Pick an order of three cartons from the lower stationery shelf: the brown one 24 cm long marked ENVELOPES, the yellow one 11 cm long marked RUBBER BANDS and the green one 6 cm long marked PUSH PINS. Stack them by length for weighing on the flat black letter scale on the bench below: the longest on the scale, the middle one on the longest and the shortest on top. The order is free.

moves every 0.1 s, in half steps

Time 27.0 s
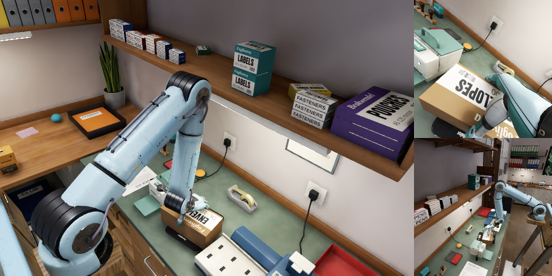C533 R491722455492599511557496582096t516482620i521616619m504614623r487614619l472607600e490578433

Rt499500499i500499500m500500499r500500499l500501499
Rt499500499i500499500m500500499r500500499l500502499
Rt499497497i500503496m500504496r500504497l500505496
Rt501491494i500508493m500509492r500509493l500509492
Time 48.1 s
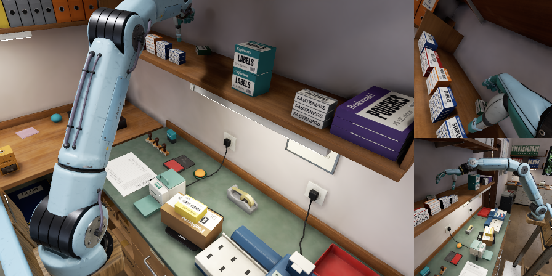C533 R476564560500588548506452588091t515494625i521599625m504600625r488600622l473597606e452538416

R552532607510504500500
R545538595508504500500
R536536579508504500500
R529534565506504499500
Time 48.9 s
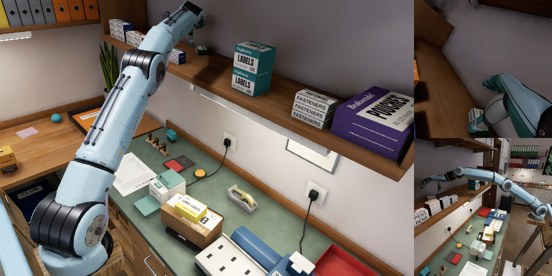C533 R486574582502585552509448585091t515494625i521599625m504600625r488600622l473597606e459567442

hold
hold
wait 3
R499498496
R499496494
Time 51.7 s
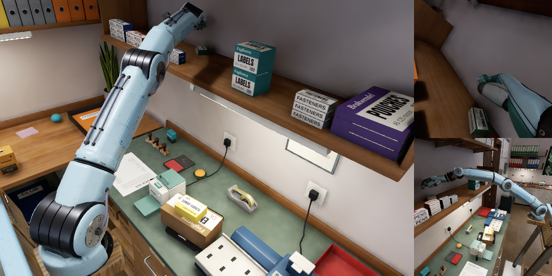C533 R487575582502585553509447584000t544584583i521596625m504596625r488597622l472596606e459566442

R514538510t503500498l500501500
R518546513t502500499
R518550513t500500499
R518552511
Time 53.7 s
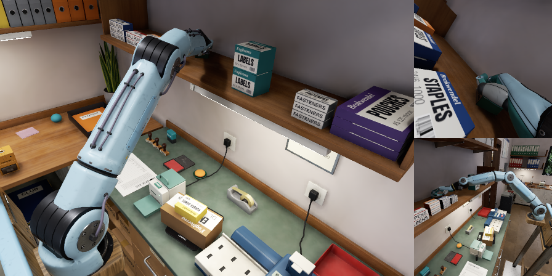C533 R494595570502585553510447584000t546585582i521596625m504596625r488597622l472596607e471555427

R501498447t500500499
R500498457
R499492471t499500499
R500478484t499500499
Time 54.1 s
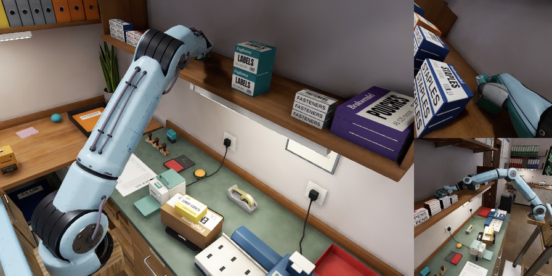C533 R495595563502585553509447584000t546585581i521596625m504596625r488597622l472596607e474550420

R498468491497498497500
R499464494492496492500t499500499
R495466495485494486500e446486518
R495466495480492481500t501500501e438490524
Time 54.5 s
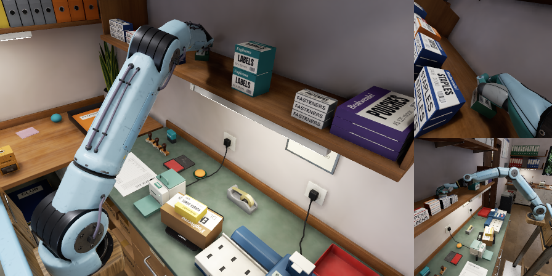C533 R495590562504587550506450586000t545585580i521596625m504596625r488597622l472596607e470548420

R493470494477492476500
R496474493476490473500
R496476491474490473500
R496478491474490473500
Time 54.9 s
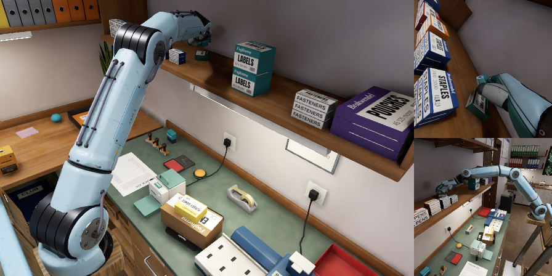C533 R495586560515591538495462592000t546585581i521596625m504596625r488597622l472596607e461548425

R494478490474492473500
R494480490474492473500
R494480490475490475500
R496482491475490475500
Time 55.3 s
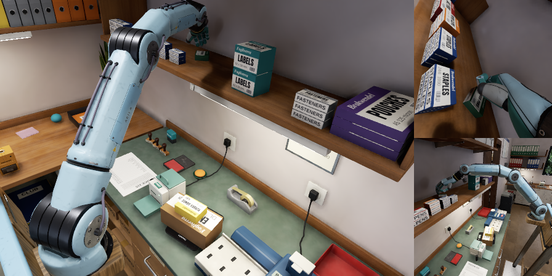C533 R494583559527593525485478596000t546585581i521596625m504596625r488597622l472596607e457551430

R497482489479492478500
R495484488480492481500
R497486487483494484500
R497490489487496486500
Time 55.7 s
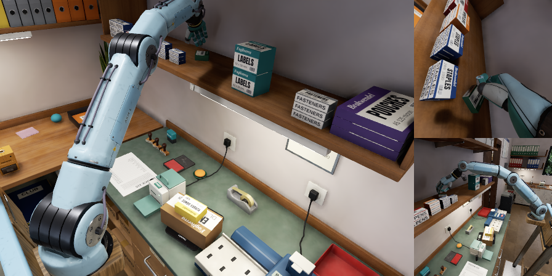C533 R494581557537592516478492597000t546585581i521596625m504596625r488597622l472596607e455554434

R498496491492498492500t499500499
hold
R499498496
hold
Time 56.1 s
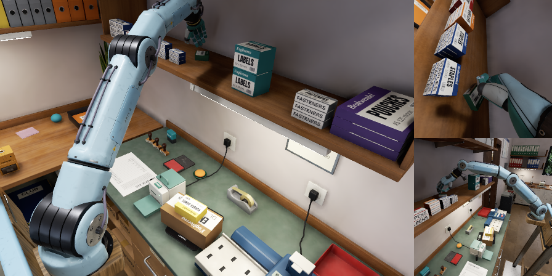C533 R494581556540591513477496597000t545585580i521596625m504596625r488597622l472596607e454555435

Rt501500501
hold
Rt506488514i500487500m500487500r500487500l500490502
Rt496456537i500490500m500490500r500490500l500493502
Rt473426541i500497500m500496500r500496499l500499501
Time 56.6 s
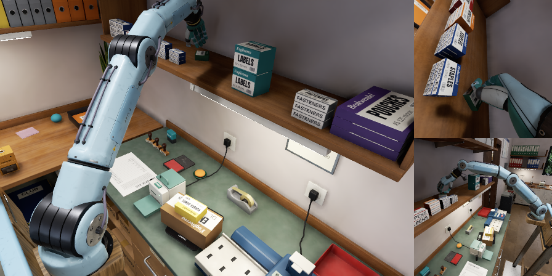C533 R494581556540591513477496597010t550562605i521586625m504586625r488587622l473586610e454555435

Rt467431529i500507500m500506500r500507499l500507498
Rt475453510i500509500m500509500r500509500l500509497
Rt487477500r500506500l499507497
Rt496490499
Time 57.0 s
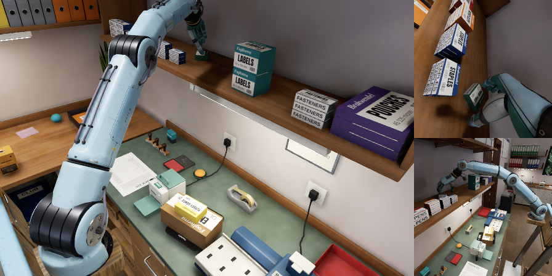C533 R494581556540591513477496597079t518501625i521595626m504595625r487596622l472594607e454555435

Rt495496499l500502499
Rt498498500
R500498500500502498500
R499500504500504498500
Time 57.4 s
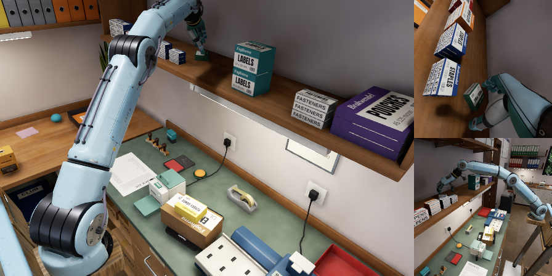C533 R495581556541590513478496597083t515498625i521595626m504596625r487596622l473594607e454555435

R500504510501510496500
R500508516503514497500
R499512520503516495500
R501516523503518495500
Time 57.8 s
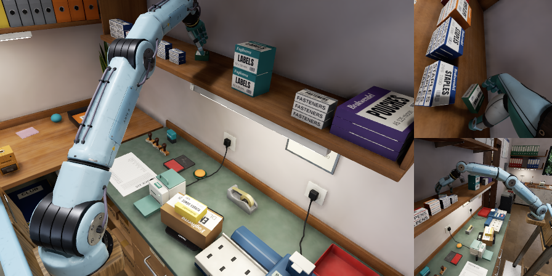C533 R495582559544589510485496599082t515498625i521595625m504596625r487596622l473594607e453558438

R501518521504518493500
R499522520502518492500
R501522515500516492500
R499522512498512493500
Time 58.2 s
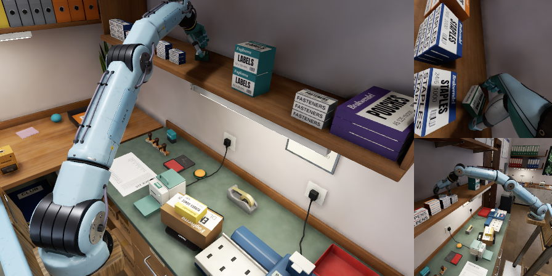C533 R495586563548588506495495600082t515498625i521595625m504596625r487596622l473594607e450563442

R501522506498508493500
R499522504
R498520500499502498500
R499514498
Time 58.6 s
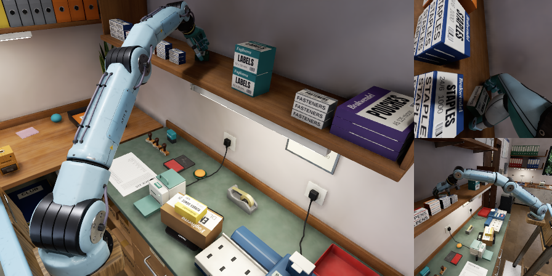C533 R495590564550586504498497600082t515498625i521595625m504596625r487596622l473595607e448565444

R499506498
hold
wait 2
Rt500501500i500497500m500496500r500496500l500496502
Rt500503500i500496500m500495500r500495500l500495502
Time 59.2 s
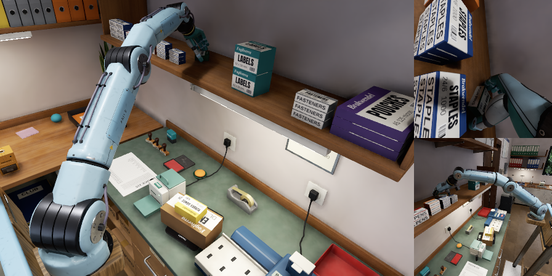C533 R495591564550586504498497600082t515498625i521595626m504595625r487595621l473594607e448565444

Ri500496500m500495500r500495500
Rt500503499i500495500m500495500r500495500l500496501
Rt500502499i500495500m500495500r500495500l500496500
Rt500503500i500495500m500495500r500495500l500496500
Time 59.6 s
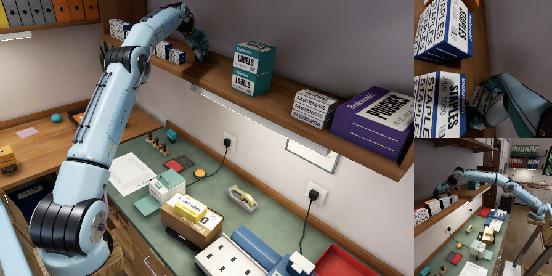C533 R495591564550586504498497600071t515502624i521589625m504588625r488588621l473587609e448565444

Rt500505500i500495500m500495500r500495500l500496500
Rt500506500i500495500m500495500r500495500l500495500
Ri500495500m500495500r500495500
Rt500505500i500495500m500495500r500495500l500496500
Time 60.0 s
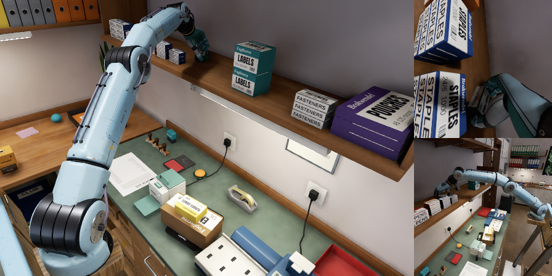C533 R495591564550586504498497600060t515508624i521583625m504582625r488582621l473581609e448565444

Rt500505500i500495500m500495500r500495500l500496500
Rt500501500i501500500m501500500r500495500
Rt500506500i500498500m500499500
Rt500512500i500496500r500499500
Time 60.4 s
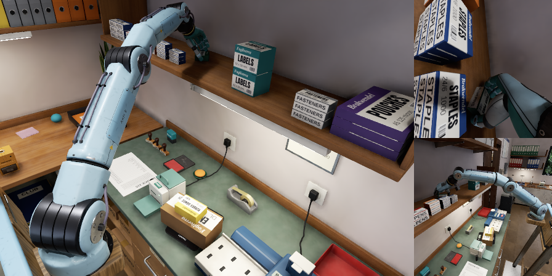C533 R495591564550586504498497600058t515508624i521581626m504580626r488578622l473577609e448565444

Rt500516499i499494499m500497499r500499500
Rt500514499i500494499
Rt500514499i500492499m500495499l500499500
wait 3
R499496498
R499492496
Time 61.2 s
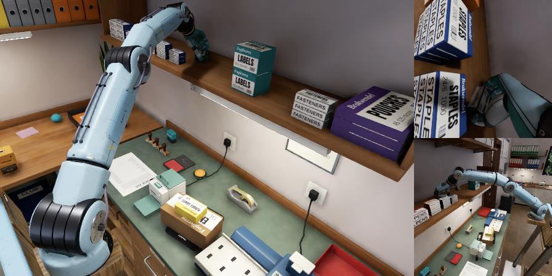C533 R495591564550586504498497600055t515510624i521580625m504580625r487579622l473577609e448565444

R499484496
R499476494
R498472491
R497472489
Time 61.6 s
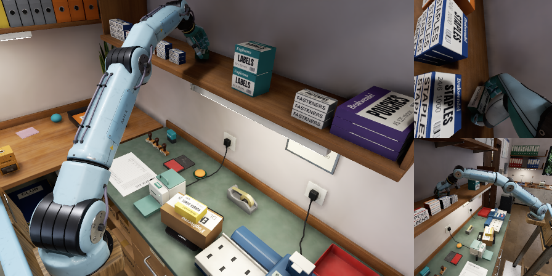C533 R495588563550586504498497600055t515510624i521580625m504580625r487579622l473577609e448566444

R495476488
hold
hold
hold
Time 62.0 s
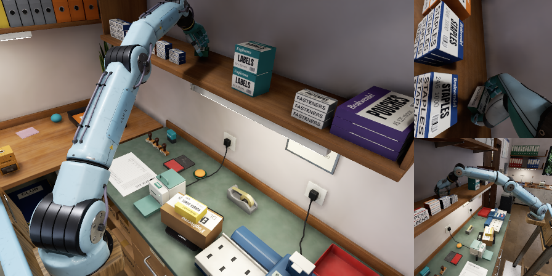C533 R495586562550586504498497600055t515510624i521580625m504580625r487579622l473577609e448564443

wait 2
Re509498496
hold
Re521498491
hold
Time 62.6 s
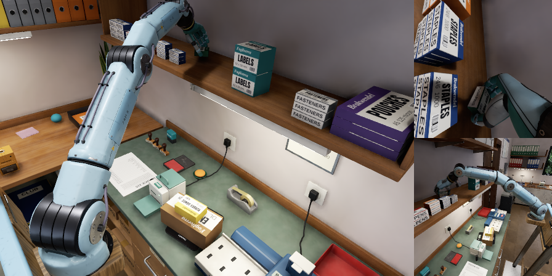C533 R495586562550586504498497600055t515510624i521580625m504580625r487579622l473577609e450564443

Re525498492
hold
Re522502493
Re524504496
